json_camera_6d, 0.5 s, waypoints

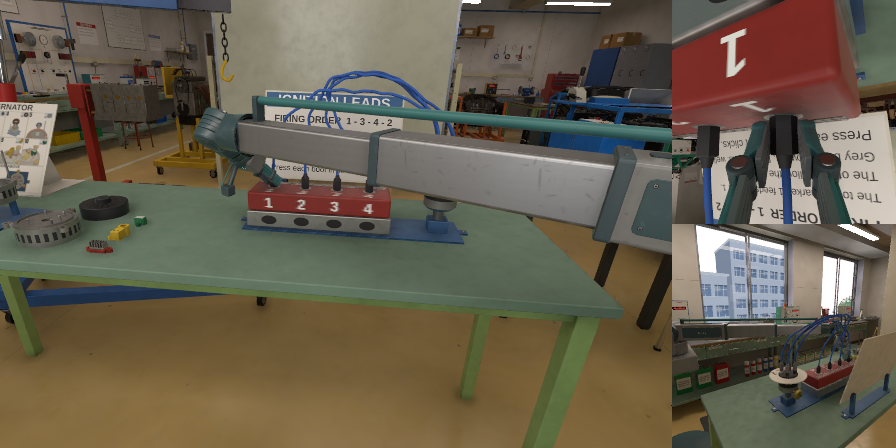R -171 -119 975, 37 35 86, -86 -22 46, 22. Base. Camera 389, 3 -92 -38
{"arm": {"position": [-0.171, -0.119, 0.975], "rotation": [-0.351, 0.911, -0.215, -0.859, -0.222, 0.462], "gripper": 0.022}, "base": [0.000, 0.000, 0.000]}

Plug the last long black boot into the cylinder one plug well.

{"arm": {"position": [-0.171, -0.121, 0.974], "rotation": [-0.346, 0.913, -0.216, -0.863, -0.220, 0.455], "gripper": 0.050}, "base": [0.000, 0.000, 0.000]}
